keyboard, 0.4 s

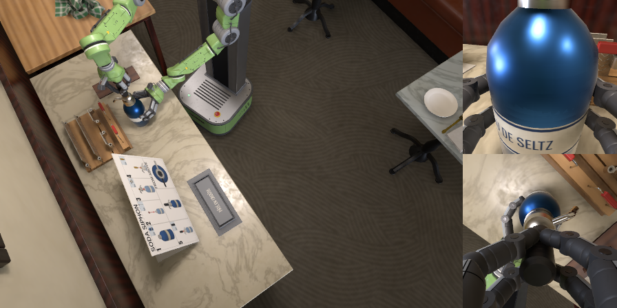R -449 1090 678, 0 100 0, -97 0 24, 0, tips 20 -7 145, 18 8 145, -18 9 145, -18 -9 146. L -443 1293 682, -72 17 -67, -68 0 73, 82, tips 18 50 147, 18 -49 147, -18 -48 147, -18 50 147. Base. Camera 2180, 0 94 34, 100 0 0

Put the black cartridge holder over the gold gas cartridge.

R> f6 thumb 0 1 -1 index 0 -2 -1 middle 0 -2 -1 ring 0 2 -1 L> x15
